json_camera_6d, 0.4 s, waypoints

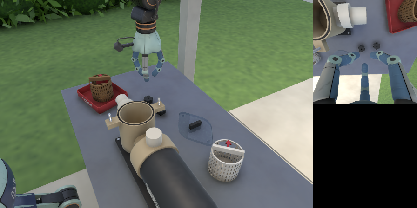R -29 -101 765, 0 77 63, 9 -63 77, 30, tips 0 -23 146, 20 12 147, -20 11 147. Base. Camera 1248, -2 -78 -63
{"arm": {"position": [-0.029, -0.101, 0.765], "rotation": [-0.996, -0.053, 0.072, 0.089, -0.630, 0.771], "gripper": 0.030, "thumb": [0.000, -0.023, 0.146], "index": [0.020, 0.012, 0.147], "middle": [-0.020, 0.011, 0.147]}, "base": [0.000, 0.000, 0.000]}

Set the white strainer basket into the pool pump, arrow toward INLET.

{"arm": {"position": [0.085, -0.042, 0.680], "rotation": [-0.981, -0.116, 0.155, 0.193, -0.616, 0.764], "gripper": 0.030, "thumb": [0.000, -0.024, 0.147], "index": [0.021, 0.012, 0.147], "middle": [-0.020, 0.011, 0.147]}, "base": [0.000, 0.000, 0.000]}
